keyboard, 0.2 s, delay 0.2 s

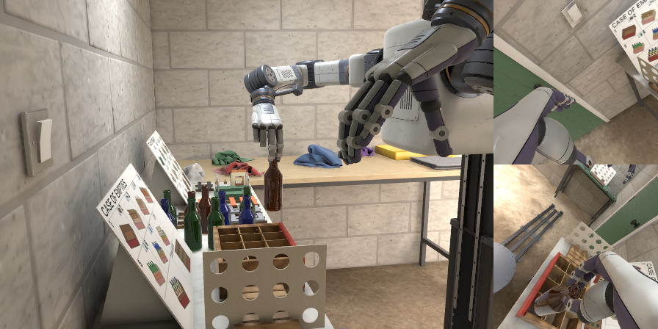R 66 189 1111, 0 100 -1, 13 -1 -99, 15, tips 15 32 124, 24 63 125, 5 62 125, -10 42 56, -22 41 51. L 171 78 491, 0 100 0, 99 0 13, 96, tips 15 12 123, 21 -106 124, 4 -106 125, -13 -107 122, -28 -104 102. Base. Camera 467, 0 19 98, 100 2 0

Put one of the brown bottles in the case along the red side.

R> d3 r8 s49 x15 ring 0 2 -1
